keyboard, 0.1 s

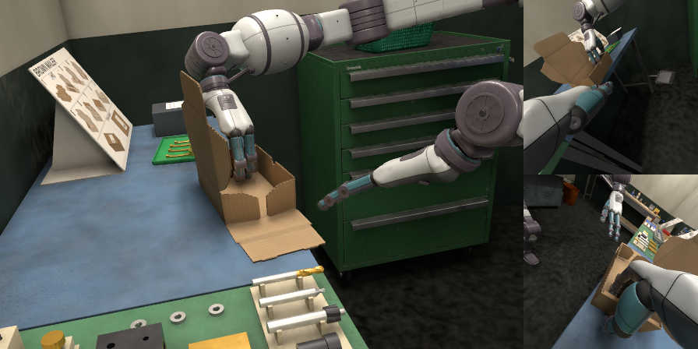R -79 369 956, -2 100 7, 33 7 -94, 36, tips 21 29 153, 30 84 154, 6 87 154. L 190 393 667, -6 100 3, 81 7 -58, 35, tips 73 -128 92, 37 -177 120, 6 -189 126. Base. Camera 1243, -3 38 92, 100 9 0

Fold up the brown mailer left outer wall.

R> z4 L> f5 w1 q1 x1
